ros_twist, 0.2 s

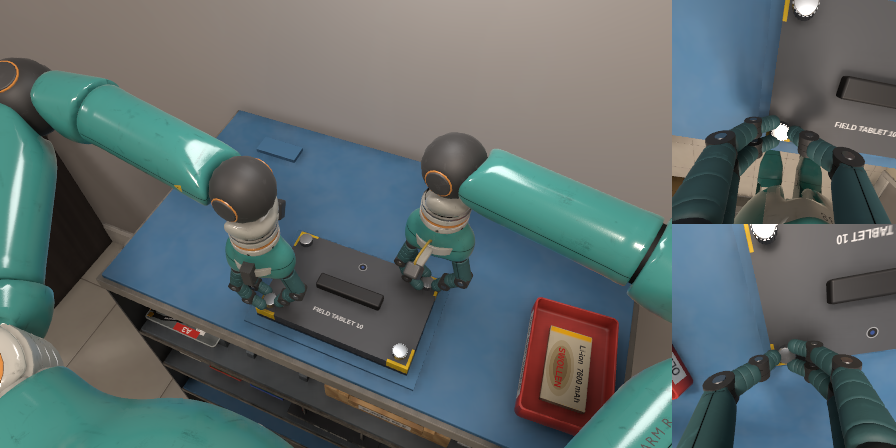R 472 -105 51, -1 0 -100, 12 99 0, 6, tips 0 -12 144, 12 12 146, -12 11 146. L 358 94 50, 0 0 -100, 12 -99 0, 7, tips 0 12 144, 12 -13 146, -12 -12 146. Base. Camera 64 -163 700, 55 27 -79, 41 -91 -4

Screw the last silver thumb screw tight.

right_twist: {linear: {x: -0.004, y: 0.002, z: -0.001}, angular: {x: 0.00, y: 0.00, z: -2.05}}
right_gripper: {position: 0.000}
right_thumb: {thumb_x: 0.000, thumb_y: 0.000, thumb_z: 0.000}
right_index: {index_x: 0.000, index_y: 0.000, index_z: 0.000}
right_middle: {middle_x: 0.000, middle_y: 0.000, middle_z: 0.000}
left_twist: {linear: {x: -0.007, y: 0.002, z: 0.000}, angular: {x: 0.01, y: -0.01, z: -2.05}}
left_gripper: {position: 0.000}
left_thumb: {thumb_x: 0.000, thumb_y: -0.020, thumb_z: -0.018}
left_index: {index_x: 0.000, index_y: 0.017, index_z: -0.015}
left_middle: {middle_x: 0.000, middle_y: 0.015, middle_z: -0.011}
cmd_vel: {linear: {x: 0.000, y: 0.000}, angular: {z: 0.00}}
